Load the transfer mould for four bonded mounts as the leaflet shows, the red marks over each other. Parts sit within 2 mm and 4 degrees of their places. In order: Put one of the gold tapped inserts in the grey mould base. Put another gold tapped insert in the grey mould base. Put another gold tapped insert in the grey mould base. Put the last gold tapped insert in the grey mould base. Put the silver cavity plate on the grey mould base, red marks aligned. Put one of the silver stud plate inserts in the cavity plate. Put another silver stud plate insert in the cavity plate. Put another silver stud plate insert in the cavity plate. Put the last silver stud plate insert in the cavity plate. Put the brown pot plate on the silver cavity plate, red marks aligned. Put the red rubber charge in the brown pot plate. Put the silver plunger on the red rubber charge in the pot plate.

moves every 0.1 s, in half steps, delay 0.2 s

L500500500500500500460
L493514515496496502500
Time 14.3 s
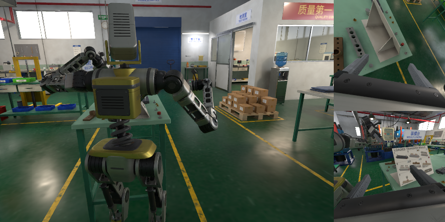C515 R507545556403507522520478595110e553585486 L413533566539573556590484458110e333535524

L483538534492490505500
L472560554486484507500
L465572565484480511500
L462578573481478511500
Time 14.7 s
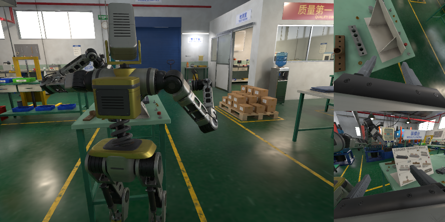C515 R507545556403507522520478595110e553585486 L410538570535576555592484463070e333536523

L462580573481478511500
L462580573481478511500
L462580573484478511500
L462580573482478510500
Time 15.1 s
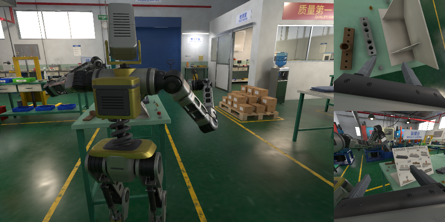C515 R507545556403507522520478595110e553585486 L402554586520586547597488480070e336541526

L463578572480478509500
L463578572480478506500
L463578572481478504500
L464578570481476504500
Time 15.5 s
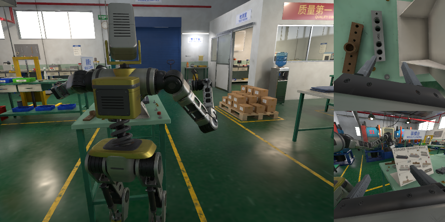C515 R507545556403507522520478595110e553585486 L394571601508593537600493497070e342546532

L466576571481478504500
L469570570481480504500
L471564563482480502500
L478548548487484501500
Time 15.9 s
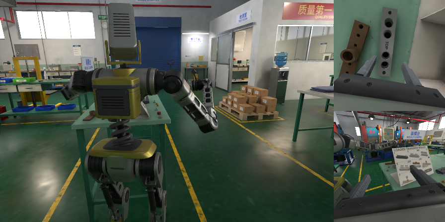C515 R507545556403507522520478595110e553585486 L387588616500597522599497514070e351550540

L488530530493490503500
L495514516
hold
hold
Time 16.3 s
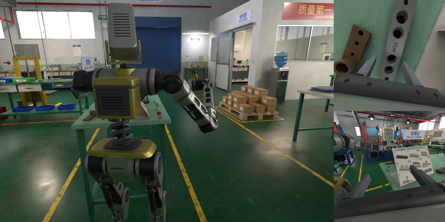C515 R507545556403507522520478595110e553585486 L383598624496599513597500524070e363550548

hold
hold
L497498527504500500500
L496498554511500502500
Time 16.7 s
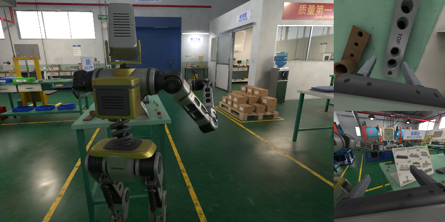C515 R507545556403507522520478595110e553585486 L382598625496599514597500524070e364550548

L496498569512500503500
L495500566514500504500
L496498547512500503500
L498498529
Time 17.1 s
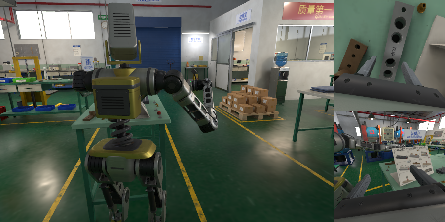C515 R507545556403507522520478595110e553585486 L381597635495598520597500524070e371547552

hold
hold
hold
hold
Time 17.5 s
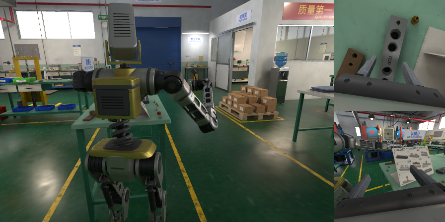C515 R507545556403507522520478595110e553585486 L381597641494597524597500524070e378543556

hold
L499514509503500499500
L499526513
L501532510
L501530506
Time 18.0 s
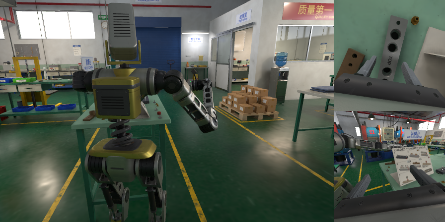C515 R507545556403507522520478595110e553585486 L381598641494597525597500524070e378543556

L499524502
L500516500
L500508500
hold
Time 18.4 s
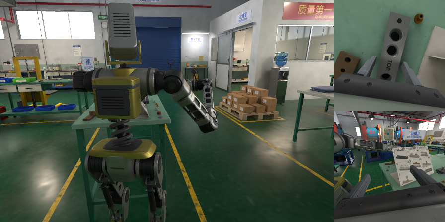C515 R507545556403507522520478595110e553585486 L381604643494597525597500524070e384543557

hold
L500500500500500500468
hold
hold
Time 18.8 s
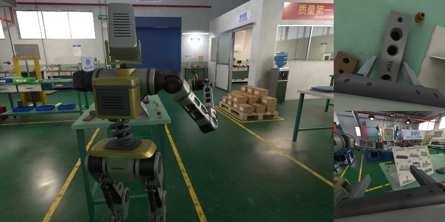C515 R507545556403507522520478595110e553585486 L381605643494597525597500524070e385543557

hold
hold
L500494500
L501486498
L502468489
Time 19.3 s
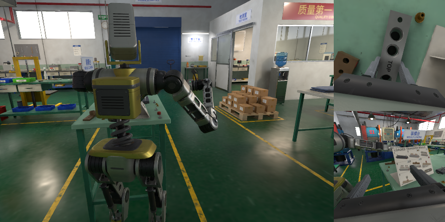C515 R507545556403507522520478595110e553585486 L381606643494597525597499524050e385543557

L505450477
L510430466
L516412449
L519410438
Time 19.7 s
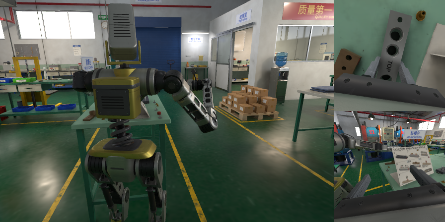C515 R507545556403507522520479596110e553585487 L381603640494597524597500524050e377546555

L519414434503500499500
L518422435
L516430446
L513442458
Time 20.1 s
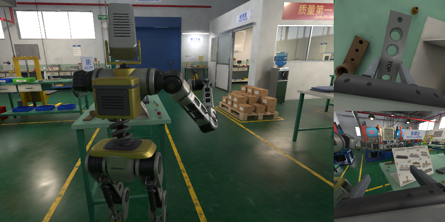C515 R507545556403507522520478596110e553585487 L384589628493597525597500524050e362547548

L509456475
L506466487
hold
L501478498
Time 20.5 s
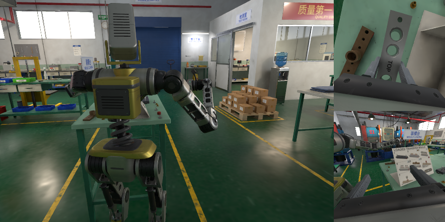C515 R507545556403507522520478596110e553585486 L387581619494597524597500524050e356546544

hold
hold
hold
hold
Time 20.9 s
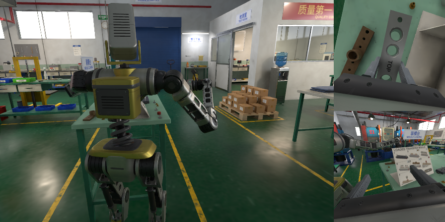C515 R507545556403507522520479596110e553585486 L387580619494597525597500524050e355546544

hold
L502484497
L503482495
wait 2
L501486498
hold
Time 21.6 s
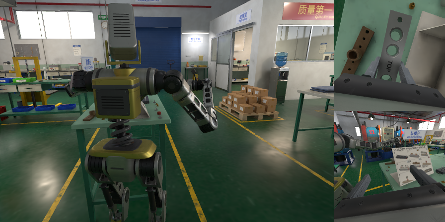C515 R507545556403507522520479596110e553585486 L387579618494597525597500524050e355546544

B498500505
B493500518
B487500534
R498498496 L494486494 B481499549
R498498496 L494486494 B476499560
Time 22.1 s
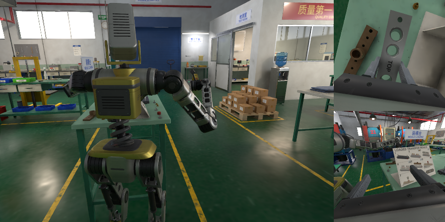C515 R504546557402507519517479596110e552585487 L382579615493597525596500527050e354546541

B472498567
R500498496 L502484494 B471498571
B472498571
B474498567
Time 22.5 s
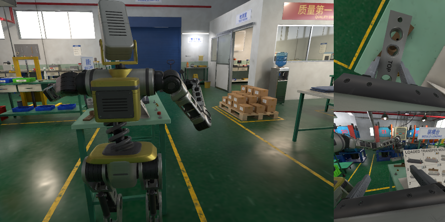C515 R486545554400507501500479598110e546585495 L355579589489597523590500544050e341546514

B477499558
B482499546
B488500532
R504500500 L505488503 B494500516
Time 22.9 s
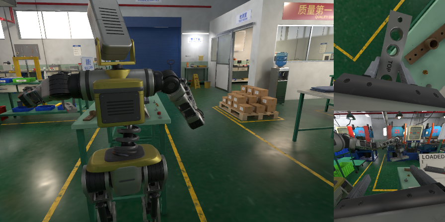C515 R468545548402507482481478596110e538585502 L333579558485597521580500561050e334546480

R506500499 L507488504
R506500499 L507486504
hold
hold
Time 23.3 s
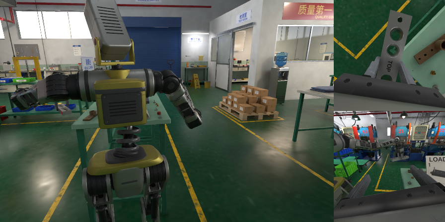C515 R465545547403507478477479595110e536585503 L330579551484597520577500564050e333546470

hold
hold
hold
R477512502499510494460
R452528507496518488460
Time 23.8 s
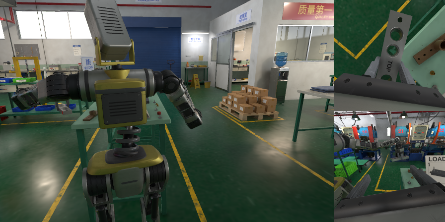C515 R465545547403507478477479595110e536585503 L330579551484597520577500564050e333546471

R431538510494526484460
R423544512493530481463
R420546513494532480500
R421546516494534480500e475510505
